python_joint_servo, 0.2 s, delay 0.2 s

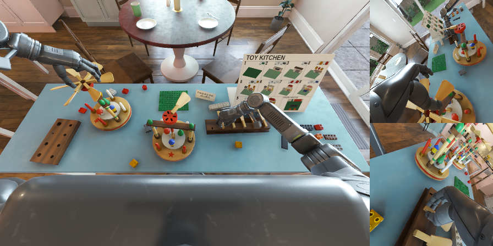R joints 26 42 -41 85 84 -70 -76, 390 -213 45, 0 0 -100, -4 100 0, 7, tips 15 36 124, 24 58 125, 6 58 125, -10 41 61, -21 40 55. L joints 60 75 -50 92 111 -77 -51, 431 381 333, 1 0 -100, -43 90 0, 74, tips 15 -2 125, 24 -92 126, 6 -92 126, -10 -40 66, -21 -39 60. Torso joints 372. Base. Head 0 62. Camera 56 1 705, 47 0 -88, 0 -100 0
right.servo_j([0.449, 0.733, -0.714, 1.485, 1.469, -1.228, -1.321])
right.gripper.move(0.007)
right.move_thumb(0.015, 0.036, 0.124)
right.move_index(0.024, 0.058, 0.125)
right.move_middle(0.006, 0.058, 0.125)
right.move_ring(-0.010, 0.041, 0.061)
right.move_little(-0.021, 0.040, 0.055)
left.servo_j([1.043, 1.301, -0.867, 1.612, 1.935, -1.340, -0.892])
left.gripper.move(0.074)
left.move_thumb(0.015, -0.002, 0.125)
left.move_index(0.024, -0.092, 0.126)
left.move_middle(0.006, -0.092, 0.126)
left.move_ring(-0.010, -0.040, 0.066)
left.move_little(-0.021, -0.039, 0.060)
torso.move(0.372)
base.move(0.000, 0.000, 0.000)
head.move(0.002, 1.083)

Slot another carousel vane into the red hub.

right.servo_j([0.453, 0.730, -0.715, 1.481, 1.468, -1.229, -1.321])
right.gripper.move(0.000)
right.move_thumb(0.017, 0.055, 0.117)
right.move_index(0.022, 0.048, 0.121)
right.move_middle(0.005, 0.049, 0.120)
right.move_ring(-0.010, 0.042, 0.057)
right.move_little(-0.021, 0.041, 0.052)
left.gripper.move(0.075)
left.move_middle(0.006, -0.092, 0.125)
